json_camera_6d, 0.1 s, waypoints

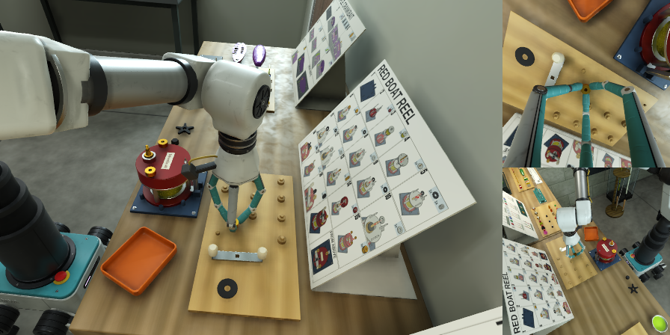R -35 110 623, -6 73 68, 7 -68 73, 14, tips 0 -14 199, 12 6 199, -12 6 199. Base. Camera 530, 6 -73 -68
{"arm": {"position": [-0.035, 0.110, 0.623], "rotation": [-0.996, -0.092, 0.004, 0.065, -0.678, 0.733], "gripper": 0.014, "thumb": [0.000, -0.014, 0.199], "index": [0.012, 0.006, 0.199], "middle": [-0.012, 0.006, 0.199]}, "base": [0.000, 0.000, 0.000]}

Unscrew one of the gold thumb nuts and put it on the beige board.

{"arm": {"position": [-0.036, 0.111, 0.624], "rotation": [-0.997, -0.081, -0.003, 0.053, -0.674, 0.737], "gripper": 0.000, "thumb": [0.000, -0.007, 0.196], "index": [0.003, 0.000, 0.196], "middle": [-0.003, 0.000, 0.195]}, "base": [0.000, 0.000, 0.000]}
